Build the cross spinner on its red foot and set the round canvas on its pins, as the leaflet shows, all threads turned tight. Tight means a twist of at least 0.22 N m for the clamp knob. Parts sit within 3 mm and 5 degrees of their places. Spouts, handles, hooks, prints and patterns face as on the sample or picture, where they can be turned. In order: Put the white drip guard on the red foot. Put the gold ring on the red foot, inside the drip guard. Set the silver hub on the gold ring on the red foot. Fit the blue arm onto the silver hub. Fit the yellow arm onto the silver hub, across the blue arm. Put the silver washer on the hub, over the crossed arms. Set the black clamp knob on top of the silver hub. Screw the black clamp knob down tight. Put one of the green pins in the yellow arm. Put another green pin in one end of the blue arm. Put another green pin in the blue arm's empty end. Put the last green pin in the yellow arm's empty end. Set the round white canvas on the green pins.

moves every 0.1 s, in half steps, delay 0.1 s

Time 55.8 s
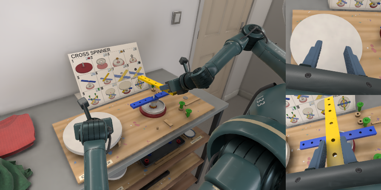C532 R527608432450557566580500560030e609549439 L458615377474558577595500532047e495601265

R502550499
R500538500
R500526500
hold
hold
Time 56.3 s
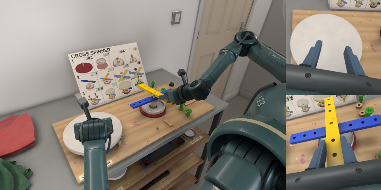C532 R527620432450557565580500560030e606555439 L458615377474558577595500532047e495601265

hold
hold
hold
R499498503
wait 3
R500498500504500502500
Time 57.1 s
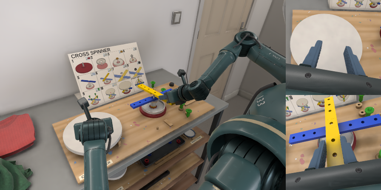C532 R527620432450557565580500560029e606556439 L458615377474558577595500532047e495601265

R500498500509500506500
R497498499513500508500
R497496499513498508500
R497498499510498508500
R499502498506500506500
